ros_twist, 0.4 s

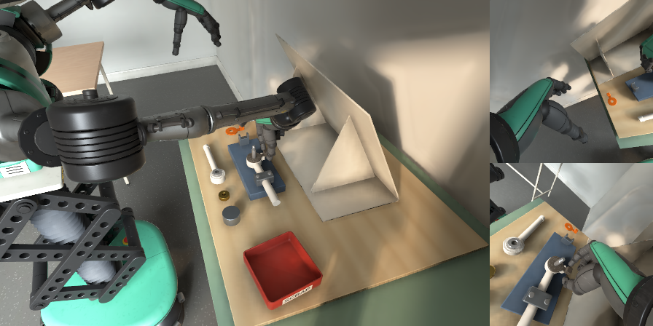R 552 -308 70, -1 0 -100, 16 99 0, 15, tips 15 26 124, 15 68 126, 6 43 75, -10 40 66, -22 39 59. L 496 -41 261, 0 0 -100, -100 0 0, 96, tips 15 12 123, 21 -106 124, 4 -106 125, -13 -107 122, -28 -104 102. Camera 268 -786 533, 31 67 -67, 89 -46 -5

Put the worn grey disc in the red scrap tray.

right_twist: {linear: {x: -0.001, y: -0.001, z: -0.006}, angular: {x: 0.00, y: 0.00, z: 0.00}}
right_gripper: {position: 0.010}
right_thumb: {thumb_x: 0.000, thumb_y: 0.010, thumb_z: 0.002}
right_index: {index_x: -0.001, index_y: -0.015, index_z: 0.001}
right_middle: {middle_x: 0.000, middle_y: 0.000, middle_z: 0.000}
right_ring: {ring_x: 0.000, ring_y: 0.000, ring_z: 0.000}
right_little: {little_x: 0.000, little_y: 0.000, little_z: 0.000}
left_twist: {linear: {x: 0.000, y: 0.000, z: 0.000}, angular: {x: 0.00, y: 0.00, z: 0.00}}
left_gripper: {position: 0.096}
left_thumb: {thumb_x: 0.000, thumb_y: 0.000, thumb_z: 0.000}
left_index: {index_x: 0.000, index_y: 0.000, index_z: 0.000}
left_middle: {middle_x: 0.000, middle_y: 0.000, middle_z: 0.000}
left_ring: {ring_x: 0.000, ring_y: 0.000, ring_z: 0.000}
left_little: {little_x: 0.000, little_y: 0.000, little_z: 0.000}
